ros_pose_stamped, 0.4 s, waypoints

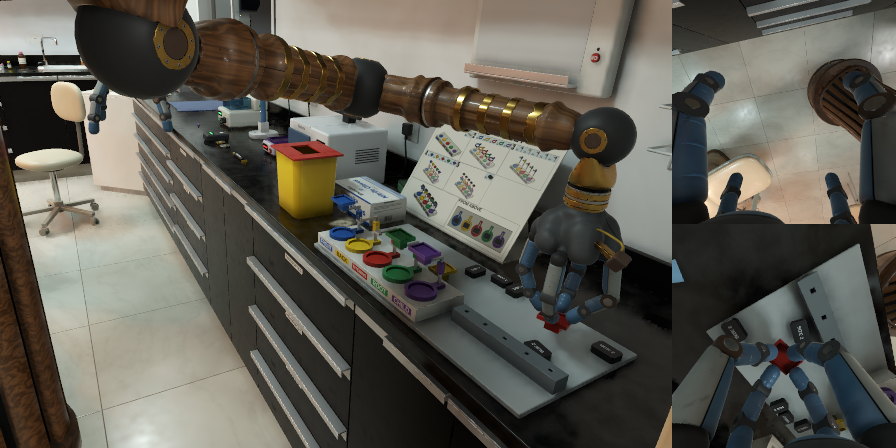R 435 -731 85, 1 1 -100, 29 96 1, 31, tips 0 -25 176, 20 -2 178, -1 25 177, -20 -1 177. L 508 265 264, 0 0 -100, 0 -100 0, 195, tips 0 110 179, 110 0 179, 0 -110 179, -110 0 179. Base. Camera -336 -696 506, 83 40 -39, 45 -89 4
right_pose: {position: {x: 0.4348, y: -0.7310, z: 0.0853}, orientation: {x: 0.145, y: 0.989, z: 0.007, w: 0.004}}
right_gripper: {position: 0.0305}
right_thumb: {thumb_x: 0.0000, thumb_y: -0.0252, thumb_z: 0.1763}
right_index: {index_x: 0.0203, index_y: -0.0015, index_z: 0.1779}
right_middle: {middle_x: -0.0005, middle_y: 0.0249, middle_z: 0.1772}
right_ring: {ring_x: -0.0204, ring_y: -0.0012, ring_z: 0.1774}
left_pose: {position: {x: 0.5075, y: 0.2647, z: 0.2639}, orientation: {x: -1.000, y: 0.000, z: 0.001, w: 0.001}}
left_gripper: {position: 0.1954}
left_thumb: {thumb_x: 0.0000, thumb_y: 0.1098, thumb_z: 0.1788}
left_index: {index_x: 0.1098, index_y: 0.0000, index_z: 0.1788}
left_middle: {middle_x: 0.0000, middle_y: -0.1098, middle_z: 0.1788}
left_ring: {ring_x: -0.1098, ring_y: 0.0000, ring_z: 0.1788}
base: {forward: 0.0000, left: 0.0000, turn_left: 0.000}

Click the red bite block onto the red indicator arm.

right_pose: {position: {x: 0.4589, y: -0.6423, z: 0.1231}, orientation: {x: 0.178, y: 0.984, z: 0.003, w: 0.006}}
right_gripper: {position: 0.0159}
right_thumb: {thumb_x: 0.0000, thumb_y: -0.0171, thumb_z: 0.1723}
right_index: {index_x: 0.0023, index_y: 0.0005, index_z: 0.1679}
right_middle: {middle_x: 0.0004, middle_y: 0.0089, middle_z: 0.1683}
right_ring: {ring_x: -0.0034, ring_y: -0.0002, ring_z: 0.1675}
left_pose: {position: {x: 0.5078, y: 0.2657, z: 0.2635}, orientation: {x: -1.000, y: 0.000, z: 0.001, w: 0.000}}
base: {forward: 0.0000, left: 0.0002, turn_left: 0.000}
